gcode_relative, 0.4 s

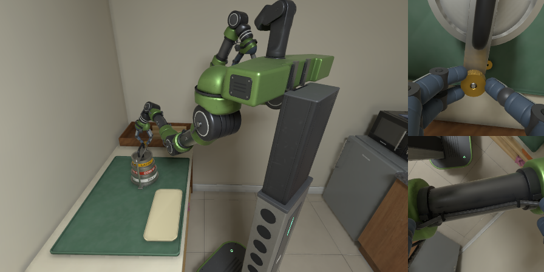R 276 -197 1513, 0 0 -100, 100 0 0, 126, tips 0 -75 146, 12 74 147, -12 74 147. L 745 138 1044, -1 -1 -100, 69 73 -2, 18, tips 0 17 145, 12 -18 146, -12 -19 146. Base. Camera -289 667 1697, 61 -63 -48, -71 -70 3

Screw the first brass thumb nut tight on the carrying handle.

T1 G91 G1 X0.4 Y-0.1 Z-0.1
T2 G91 G1 X0.5 Y-0.7 Z0.7 A0.4 B-0.4 C-28.2 S3.5
T2 M100 (thumb) 0.0 -1.1 -0.3
